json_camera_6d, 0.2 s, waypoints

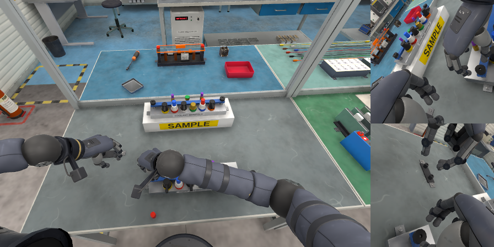R -126 180 628, 0 63 78, -74 -52 42, 33, tips 15 23 124, 24 71 125, 6 71 125, -10 40 66, -22 39 59. L -255 128 592, 0 63 78, -62 61 -49, 25, tips 15 -27 125, 23 -67 125, 6 -67 125, -10 -40 66, -21 -39 59. Base. Camera 694, 0 -63 -78
{"right": {"position": [-0.126, 0.180, 0.628], "rotation": [-0.672, 0.577, -0.465, -0.741, -0.524, 0.419], "gripper": 0.033, "thumb": [0.015, 0.023, 0.124], "index": [0.024, 0.071, 0.125], "middle": [0.006, 0.071, 0.125], "ring": [-0.010, 0.040, 0.066], "little": [-0.022, 0.039, 0.059]}, "left": {"position": [-0.255, 0.128, 0.592], "rotation": [0.785, 0.482, -0.388, -0.619, 0.610, -0.495], "gripper": 0.025, "thumb": [0.015, -0.027, 0.125], "index": [0.023, -0.067, 0.125], "middle": [0.006, -0.067, 0.125], "ring": [-0.010, -0.040, 0.066], "little": [-0.021, -0.039, 0.059]}, "base": [0.000, 0.000, 0.000]}

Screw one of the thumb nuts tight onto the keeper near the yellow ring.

{"right": {"position": [-0.125, 0.185, 0.624], "rotation": [-0.672, 0.577, -0.464, -0.741, -0.524, 0.421], "gripper": 0.033, "thumb": [0.015, 0.023, 0.124], "index": [0.024, 0.071, 0.125], "middle": [0.006, 0.071, 0.125], "ring": [-0.010, 0.040, 0.066], "little": [-0.021, 0.039, 0.060]}, "left": {"position": [-0.254, 0.128, 0.592], "rotation": [0.785, 0.483, -0.388, -0.619, 0.610, -0.494], "gripper": 0.025, "thumb": [0.015, -0.027, 0.125], "index": [0.023, -0.067, 0.125], "middle": [0.007, -0.067, 0.126], "ring": [-0.010, -0.040, 0.066], "little": [-0.022, -0.039, 0.059]}, "base": [0.000, 0.000, 0.000]}
